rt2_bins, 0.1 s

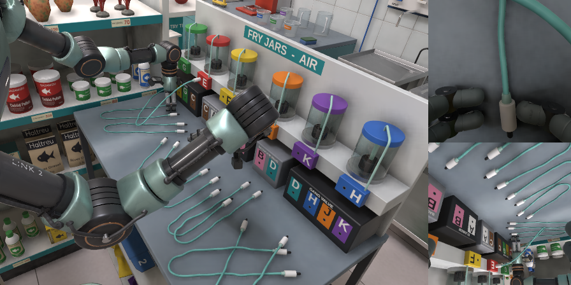R 556 -41 1070, 9 66 -75, -99 14 0, 126, tips 0 -75 146, 12 74 147, -12 74 147. L 559 514 849, 0 -1 -100, 13 99 -1, 28, tips 0 23 129, 12 -22 130, -12 -22 130. Base. Camera 295 -604 1516, 32 74 -59, 94 -34 7

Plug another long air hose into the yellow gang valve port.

0 128 128 128 128 128 128 0 128 128 128 128 128 128 128 128 128 128 128 128 128 128 128 220 128 125 128 128 130 128 128 130 128 128 128 128
